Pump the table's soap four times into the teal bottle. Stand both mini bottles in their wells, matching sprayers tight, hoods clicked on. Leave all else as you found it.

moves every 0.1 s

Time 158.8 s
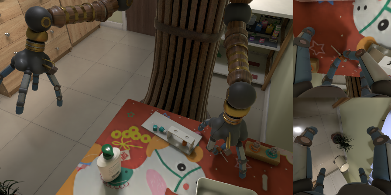C544 R393640398471587459407465491195t500390679i610500679m500609679r390500679e473592511 L572682369500600500411500454016t500517679i616500676m500481679r385500677e593593469

L503511501
L500506501
hold
hold
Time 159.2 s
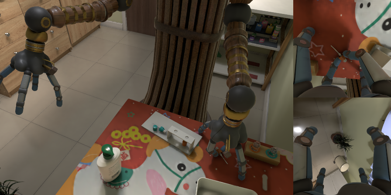C544 R393640398471587459407465491195t500390679i610500679m500609679r390500679e473592511 L573685369500600500411500454016t500517678i616500676m500481679r385500677e593593469

Lt500494497m501509495
Lt500496498m500507497
Lt500499499m500502499
Lt500501500m500499500
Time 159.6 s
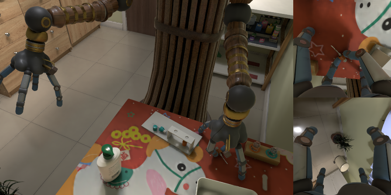C544 R393640398471587459407465491195t500390679i610500679m500609679r390500679e473592511 L573685369501600500411500454018t500518679i616500676m500481679r385500677e593593469

Lm500498500
Lt500501500m500498500
Lt500502500m500498500
Lt500506500i505500498m500495500r494500497
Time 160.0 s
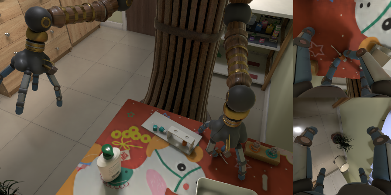C544 R393640398471587459407465491195t500390679i610500679m500609679r390500679e473592511 L573685369501600500411500454022t500520679i616500676m500478679r385500677e593593469

Lt500507500i517500491m500495500r482500491
Li520500488r480500489
Li519500488r481500488
Li514500490m500499500r486500490
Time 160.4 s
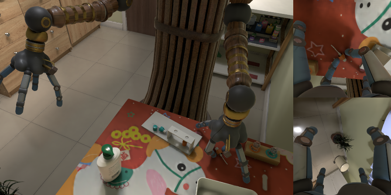C544 R393640398471587459407465491195t500390679i610500679m500609679r390500679e473592511 L573685369501600500411500454033t500526679i638500664m500474679r363500665e593593469

Li510500492r490500492
Li506500495r494500495
Lr497500497
Lr498500498
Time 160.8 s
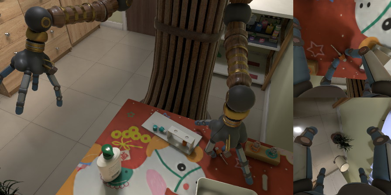C544 R393640398471587459407465491195t500390679i610500679m500609679r390500679e473592511 L573685369501600500411500454033t500526679i645500658m500474679r355500659e593593469

hold
hold
L500488501500503500500t500499500m500501500
L499478501500507500500
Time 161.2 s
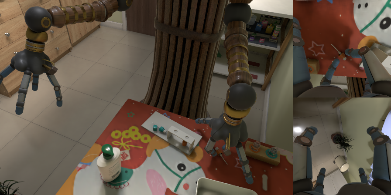C544 R393640398471587459407465491195t500390679i610500679m500609679r390500679e473592511 L572681369500600500410500457032t500526679i646500658m500474679r354500658e593593470

L497474502500516500500
L494474503501525499500
L491472504501532499500
L488470505501537499500
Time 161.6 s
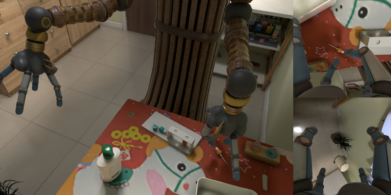C544 R393640398471587459407465491195t500390679i610500679m500609679r390500679e473592511 L569669370502600500400501497031t500525679i646500658m500474679r354500658e594593471

L486471506502538499500
L484475507502538500500
L481480508502538500500
L477485510502539499500
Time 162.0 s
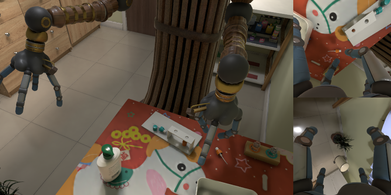C544 R393640398471587459407465491195t500390679i610500679m500609679r390500679e473592511 L561659374503600501416502554031t500525679i646500658m500474679r354500658e595593471

L473491512503539499500e501500493
L471496513503538500500
L469498513503538501500
L469499513502538500500
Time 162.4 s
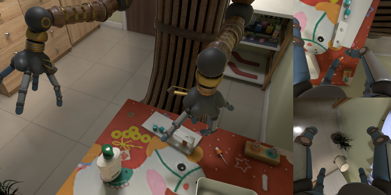C544 R393640398471587459407465491195t500390679i610500679m500609679r390500679e473592511 L548657379504600503462499592031t500525679i646500658m500474679r354500658e595593469

L468500513502538500500
L468500514503538501500
L468499514503538501500
L470500513503538501500
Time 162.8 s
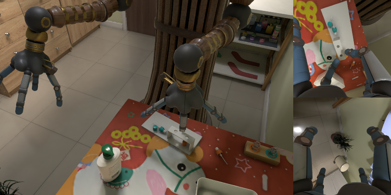C544 R393640398471587459407465491195t500390679i610500679m500609679r390500679e473592511 L534658385506600503521496598031t500525679i646500658m500474679r354500658e592593467

L471504512503537501500
L473508511503535501500
L478512510503532501500
L483514508502528501500
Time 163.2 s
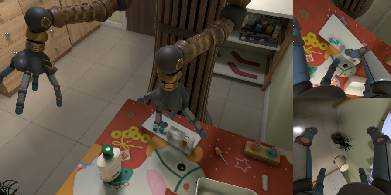C544 R393640398471587459407465491195t500390679i610500679m500609679r390500679e473592511 L524661389507600505563492577031t500525679i646500658m500474679r354500658e588593464

L489513506502522501500
L494512504501517501500
R501499501 L498511502501510501500
L500510502500504501500
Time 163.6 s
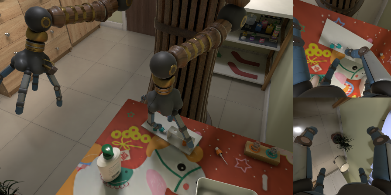C544 R393640398471587459407465491195t500390679i610500679m500609679r390500679e473592511 L520668391507600505582491557031t500525679i646500658m500475679r354500658e587593463

L501506501
L501502501500500500500
hold
hold
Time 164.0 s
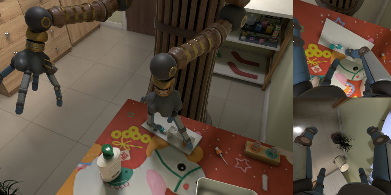C544 R393640398471587459407465491195t500390679i610500679m500609679r390500679e473592511 L520669391507600505582491556031t500525679i646500658m500475679r354500658e587593463

hold
L498509506500499500500
L496519511
L496524511500498500500
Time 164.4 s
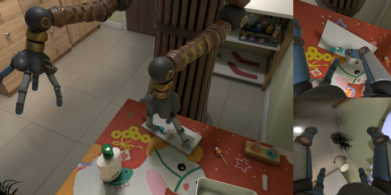C544 R393640398471587459407465491195t500390679i610500679m500609679r390500679e473592511 L519675394508600505581491557031t500525679i646500658m500475679r354500658e587593464

L498524508
L500519505
L501513503
L501507501
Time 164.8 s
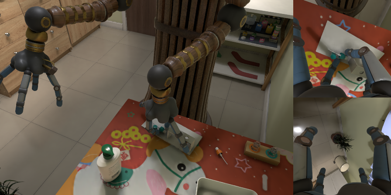C544 R393640398471587459407465491195t500390679i610500679m500609679r390500679e473592511 L518683396508600505581491558031t500525679i646500658m500475679r354500658e587593464

hold
hold
Lt500497500m500503500
Lt500495500m500505500
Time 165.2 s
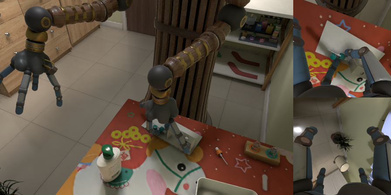C544 R393640398471587459407465491195t500390679i610500679m500609679r390500679e473592511 L518683396507600505581491558029t500524679i646500658m500476679r354500658e587593464

Lt500495500m500505500
Lt500495500m500506500
Lt500495500m500506500
Lt500495500m500506500
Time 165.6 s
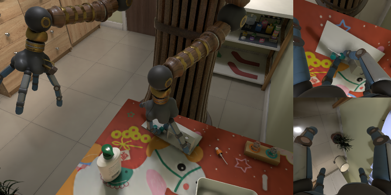C544 R393640398471587459407465491195t500390679i610500679m500609679r390500679e473592511 L518683396507600505581491558018t500518679i646500658m500481680r354500658e587593464

Lt500499499m500503498
Lt500496497i497500503m500507495r503500503
L501499501t500494496i493500506m500510494r508500506
L500494501i493500506m500509495
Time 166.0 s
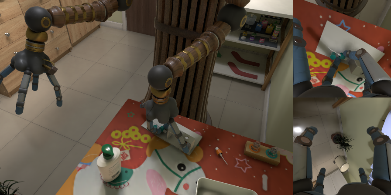C544 R393640398471587459407465491195t500390679i610500679m500609679r390500679e473592511 L518682396507600505581491558016t500518679i642500661m500483678r359500662e587593464

L500488501i492500506r508500506
L501485501i492500506r508500506
L501486500i492500506r508500505
L501492500i492500505r508500505
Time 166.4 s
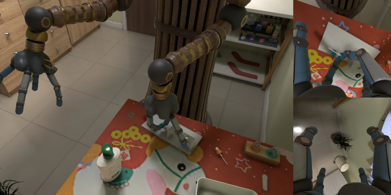C544 R393640398471587459407465491195t500390679i610500679m500609679r390500679e473592511 L518677396507600505581491558016t500518679i634500668m500483678r367500668e588593464

L500497500i492500505r508500505
Li493500504r508500505
Li492500504r509500505
L500498501500499500500m499508496r509500504
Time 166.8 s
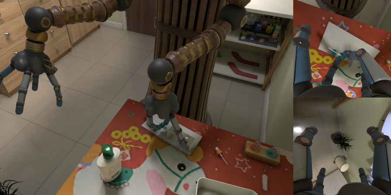C544 R393640398471587459407465491195t500390679i610500679m500609679r390500679e473592511 L518676396507600505581491559016t500518679i623500674m500483678r379500674e587593464

L498492500500496500500i494500503r507500504
L494486498500492501500i494500503
L483492494500485501500
L472501489499479500500
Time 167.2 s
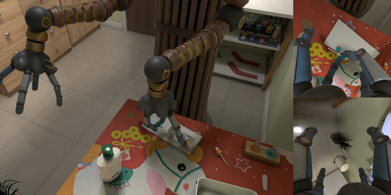C544 R393640398471587459407465491195t500390679i610500679m500609679r390500679e473592511 L514673394506600506572492569016t500518679i617500677m500483678r383500677e585593462

L464507486500475500500
L461509485500473500500
L465509487500474500500
L472509490500478501500
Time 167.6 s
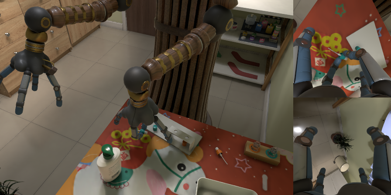C544 R393640398471587459407465491195t500390679i610500679m500609679r390500679e473592511 L496678387504600509535491593016t500518679i616500677m500483678r384500677e570591453

L482512493499483501500
L491514496499488501500
L497513499500494501500
L500510500
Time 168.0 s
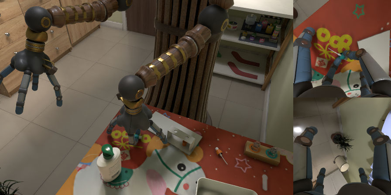C544 R393640398471587459407465491195t500390679i610500679m500609679r390500679e473592511 L492684386502600509521491597016t500518679i616500677m500483678r384500677e565590450

L501505500
hold
Lt500493496i499500500m500507496
hold
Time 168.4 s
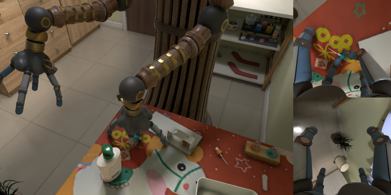C544 R393640398471587459407465491195t500390679i610500679m500609679r390500679e473592511 L492685386502600509521491597016t500518678i615500677m500482679r384500677e565589449

Lt500495497m500505497
Lt500499500i501500500m500502499
Lt500501501m500501500
Lt500502501m500499500
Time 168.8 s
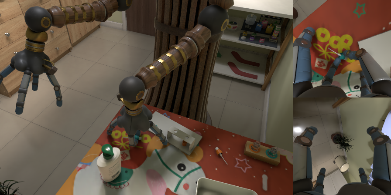C544 R393640398471587459407465491195t500390679i610500679m500609679r390500679e473592511 L492685386502600509521491597018t500519679i616500677m500481679r384500677e565590449

Lt500502500
Lt500503499m500498499
Lt500506500i505500497m500495500r495500497
Lt500506500i516500491m500493500r483500491
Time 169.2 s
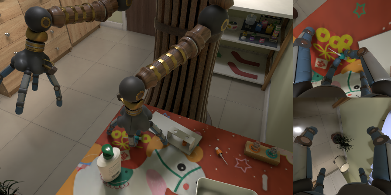C544 R393640398471587459407465491195t500390679i610500679m500609679r390500679e473592511 L492684386502600509521491597026t500523679i618500676m500478678r382500676e565590449

Li521500488r483500490
Lr484500490
Lt500501500i514500490r492500494
Lr491500493
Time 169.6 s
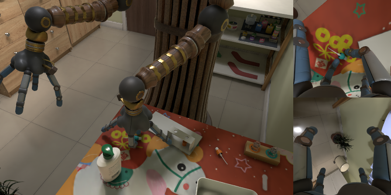C544 R393640398471587459407465491195t500390679i610500679m500609679r390500679e473592511 L492684386502600509521491597033t500526679i640500663m500474679r365500667e565590449

hold
Li505500496
Li505500496r495500496
L500497501r495500496
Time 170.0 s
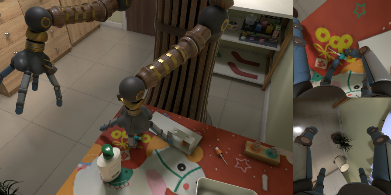C544 R393640398471587459407465491195t500390679i610500679m500609679r390500679e473592511 L492684386502600509521491597034t500527679i645500658m500474679r361500664e565590449

L500487501r495500496
L501477500r495500496
L502473501i502500498r495500496
L502474501
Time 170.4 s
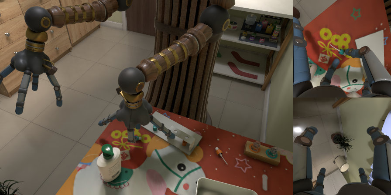C544 R393640398471587459407465491195t500390679i610500679m500609679r390500679e473592511 L492675386501600508521492597034t500527679i644500659m500474679r356500659e566590451

L501483501
hold
hold
hold
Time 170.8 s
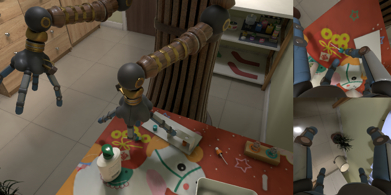C544 R393640398471587459407465491195t500390679i610500679m500609679r390500679e473592511 L492672386502600509521491597034t500527679i644500659m500474679r354500658e567590451

Lm500499500
Lt500512504i498500502m500488504r505500504
Lt500539508i486500510m500461508r516500512
Lt500559505i474500516m500435504r528500517
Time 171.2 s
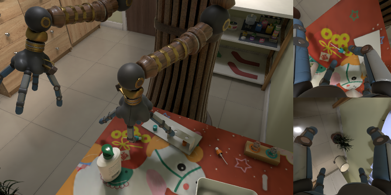C544 R393640398471587459407465491195t500390679i610500679m500609679r390500679e473592511 L492672386502600509521491597081t500551686i636500666m500451685r363500665e567590451

Lt500565497i470500516m500431497r530500517
Lt500547492m500451492r522500510
Lt500526493i490500503r511500505
hold
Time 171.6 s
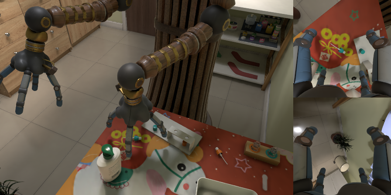C544 R393640398471587459407465491195t500390679i610500679m500609679r390500679e473592511 L492672386502600509521491597195t500609679i610500679m500392679r389500678e567590451

hold
hold
L501498500500506501500t500493500i497500500m500503500r503500500
L502498500499513502500t500487500i492500500m500509500r509500500
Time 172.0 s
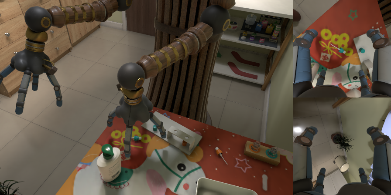C544 R393640398471587459407465491195t500390679i610500679m500609679r390500679e473592511 L492672386501600508528492596194t500606679i608500679m500393679r392500679e567590451

L503498501499519503500t500488500i488500500m500512500r512500500
L503497501499524504500t500491500i489500500m500512500r511500500
L504496500499529505500t500494500i489500500m500511500r511500500
L504496501498532505500t500495500i489500500m500512500r511500500
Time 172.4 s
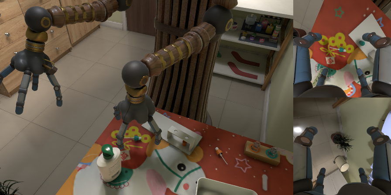C544 R393640398471587459407465491195t500390679i610500679m500609679r390500679e473592511 L493670386498600507563496577166t500594679i593500679m500408679r407500679e570591452

L504496501497533505500t500496500i489500500m500512500r511500500
L504496500497534505500t500494500i489500500m500512500r511500500
L504496500497534505500t500493500i489500500m500512500r511500500
L504496501497534505500t500492500i489500500m500512500r511500500
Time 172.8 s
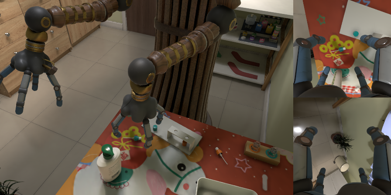C544 R393640398471587459407465491195t500390679i610500679m500609679r390500679e473592511 L494669385493600505594505534144t500586679i580500679m500423679r420500679e574592454

L503497501496535505500t500492500i488500500m500512500r511500500
L503498501495535504500t500491500i488500500m500512500r512500500
L503498501495534504500t500491500i488500500m500512500r512500500
L503498500495533504500t500491500i488500500m500512500r512500500
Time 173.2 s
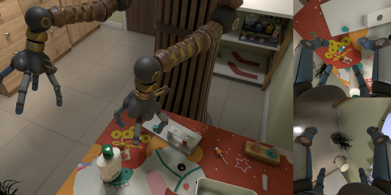C544 R393640398471587459407465491195t500390679i610500679m500609679r390500679e473592511 L495668386488599503597512481119t500575679i566500679m500437679r434500679e577592457

L503499500495532504500t500491500i488500500m500512500r512500500
L502500501495530503500t500489500i488500500m500512500r512500500
L502501501495526503500t500488500i488500500m500512500r512500500
L502501501495523503500t500488500i487500500m500512500r513500500
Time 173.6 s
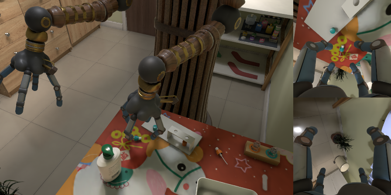C544 R393640398471587459407465491195t500390679i610500679m500609679r390500679e473592511 L496668385484599502579514440092t500562679i552500679m500451679r448500679e580593458

L501500501496519502500t500488500i487500500m500512500r513500500
L501500500497514501500t500487500i487500500m500513500r513500500
L501504500498508501500t500487500i489500500m500506500r512500500
L501507501t500487500i494500500m500506500r506500500
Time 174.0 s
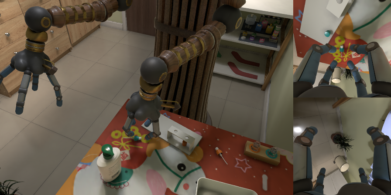C544 R393640398471587459407465491195t500390679i610500679m500609679r390500679e473592511 L495670385483598501566512426064t500546679i537500679m500463679r462500679e581593459

L501505501t500487500i496500500r504500500
Lt500498499i494500498m500506498r505500498
Lt500496497i490500496m500509496r510500496
Lt500499500i499500500m500501500r501500500
